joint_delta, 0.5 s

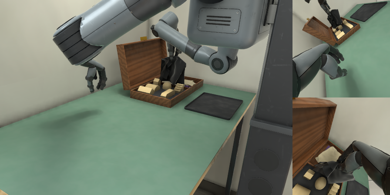R joints 6 12 12 104 -27 -103 71, 449 -487 966, 0 0 -100, -1 -100 0, 0, tips 14 34 124, 24 50 125, 6 50 124, -14 43 56. L joints 45 33 -54 86 81 -62 -46, 550 8 901, -1 0 -100, 3 100 0, 30, tips 17 -24 123, 26 -70 125, 6 -70 125, -13 -40 67. Torso joints 760. Base. Camera -128 745 1224, 48 -81 -34, -85 -52 4

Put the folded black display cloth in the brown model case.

R492503505467504537512500t507534485i499483492m500487492r500500500 L500500500500500500500499t500500500i500500500m500500500r500500500 B500500500
